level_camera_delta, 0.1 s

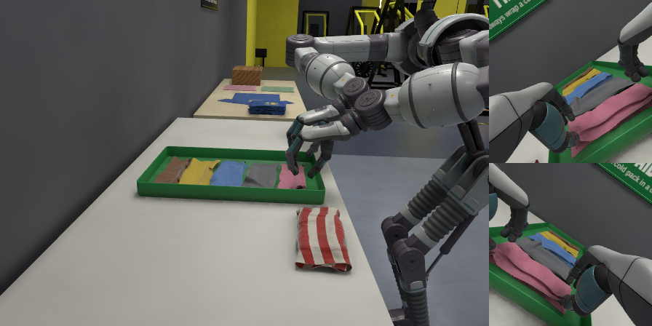R 202 392 1325, -26 97 0, -97 -26 2, 25, tips 21 35 153, 30 81 154, 6 81 155. L 179 390 1123, -26 96 3, 96 26 -10, 25, tips 22 -35 153, 30 -81 155, 6 -80 154. Base. Camera 465, 1 32 95, 100 -2 0

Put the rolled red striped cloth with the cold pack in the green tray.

R501489500500500500501t500500500m500500500 L500489501500500500501t500500500i500500500m500500500
